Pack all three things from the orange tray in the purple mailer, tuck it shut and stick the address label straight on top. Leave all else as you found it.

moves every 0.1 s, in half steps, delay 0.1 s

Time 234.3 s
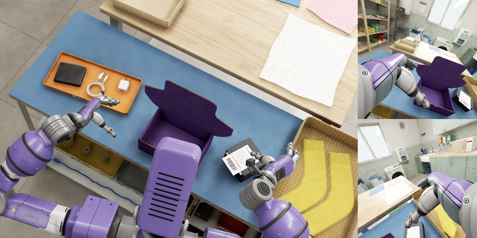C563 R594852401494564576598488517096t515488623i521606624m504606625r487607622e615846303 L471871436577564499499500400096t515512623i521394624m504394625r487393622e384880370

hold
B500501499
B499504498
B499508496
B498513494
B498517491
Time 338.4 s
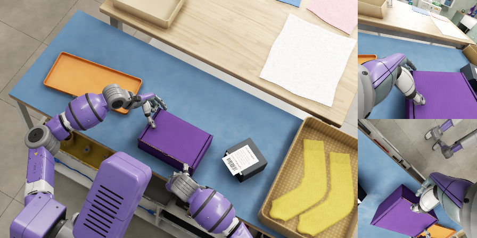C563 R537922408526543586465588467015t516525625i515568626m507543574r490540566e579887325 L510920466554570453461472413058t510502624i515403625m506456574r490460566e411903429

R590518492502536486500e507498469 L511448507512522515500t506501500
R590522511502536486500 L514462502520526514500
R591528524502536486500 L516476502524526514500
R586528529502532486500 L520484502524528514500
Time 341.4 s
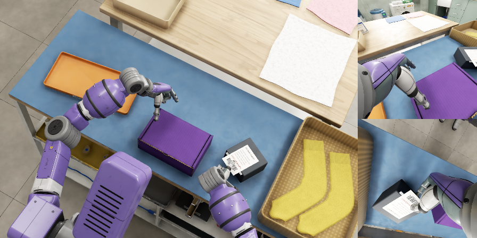C563 R573928418558535574468593481015t516526625i515568626m507543574r490540566e579890323 L515912468525588461437484424072t515512623i515394624m506456574r490460566e428890430

Ri500494500
Rt500504500i501494500
Rt500503500i501494500
Rt500504500i501494500
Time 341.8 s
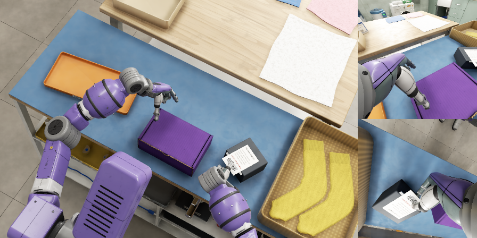C563 R573928418558535574468593481004t515533624i516560626m507543574r490540566e579890323 L515912468525588461437484424072t515512623i515394624m506456574r490460566e428890430

Rt500504500i500494500
Rt500504500i500494499
Rt500504500
Rt500504500
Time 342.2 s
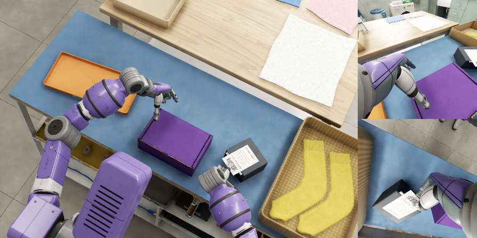C563 R573928418558535574468593481000t515537624i516552626m507543574r490540566e579890323 L515912468525588461437484424072t515512623i515394624m506456574r490460566e428890430

R500486500t501504499i501496499
R500464500t502514494i503485494m500500498r500500498
R498448500t503523489i505475488m500500497r500500497e500474502
R498442500t503526487i505473485m500500497e499472506
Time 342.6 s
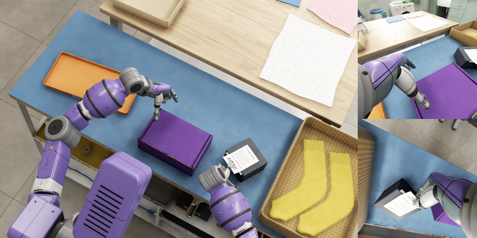C563 R573923418558535574467593481000t516540624i518551625m507543573r490540565e579887323 L515912468525588461437484424072t515512623i515394624m506456574r490460566e428890430

R498442500i504474486m500500497r500500497e498472504
R496440502m500500497r500500497
R477450509500494500500m500500497
R444468518498482502500m500500497r500500497
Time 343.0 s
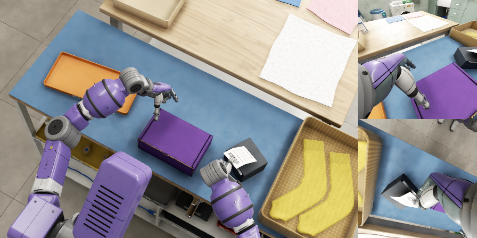C563 R572910418557535574468593481000t515541623i517550625m507543569r490541561e579882325 L515912468525588461437484424072t515512623i515394624m506456574r490460566e428890430

R418486527496476502500t504524489m500500497
R405496530498474502500
R401500531498472502500m500500497r500501498e481494550
R405502530496472502500e479488548
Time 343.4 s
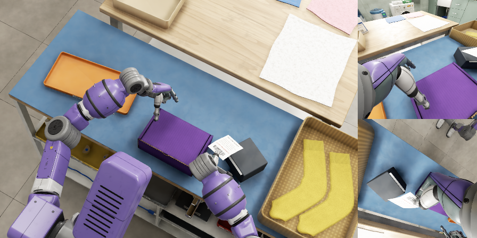C563 R553907424543537582470592474000t515541623i517550625m507544566r490541558e575880335 L515912468525588461437484424072t515512623i515394624m506456574r490460566e428890430

R407502530496472502500
R405500530498472504500m500501499r500501499
R405502530498472504500
R405502532498472502500
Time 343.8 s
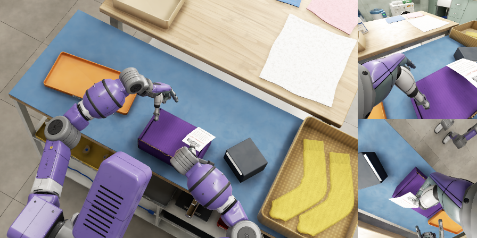C563 R532908431524540588475591466000t515541623i517550625m507544563r490542556e570879346 L515912468525588461437484424072t515512623i515394624m506456574r490460566e428890430

R424502526498476502500
R465500512
hold
hold
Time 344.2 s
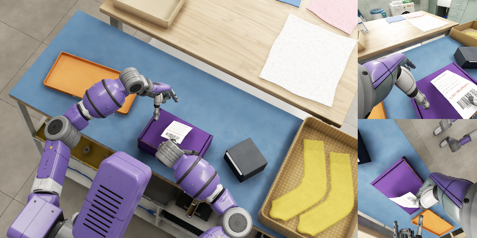C563 R519908435512541590478590462000t515541623i517550625m507544563r490542556e566879352 L515912468525588461437484424072t515512623i515394624m506456574r490460566e428890430

hold
hold
hold
hold
hold
hold
hold
hold
hold
hold
hold
hold
hold
Rt505524489r500501499
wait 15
R500508500493504511500 L527504487
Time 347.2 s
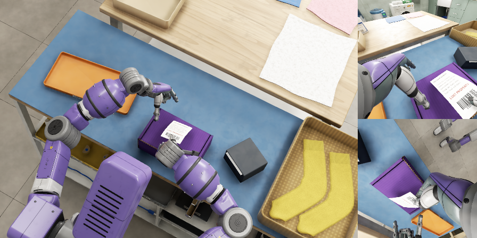C563 R519908435512541590478590462000t515541623i517550625m507544563r490543555e566879352 L515912468525588461437484424072t515512623i515394624m506456574r490460566e427890430

R500518500486506522500 L553506472
R502524502483508526500 L565510465
R502526502484508524500 L559512468502500500500
R500530500490504517500 L547520471
